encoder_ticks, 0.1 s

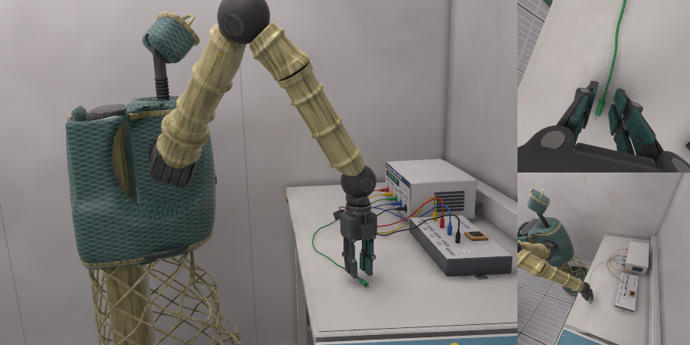R joints 158 35 -20 123 -46 -30 90, 525 -518 890, 0 0 -100, 99 13 0, 30. Torso joints 599. Base. Camera 110 -1640 1441, 14 96 -24, 99 -16 -5
3844,2444,1818,3446,1524,1702,3076,30,599,0,0,2048

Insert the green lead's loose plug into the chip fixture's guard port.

3840,2445,1818,3444,1524,1704,3076,21,599,0,0,2048
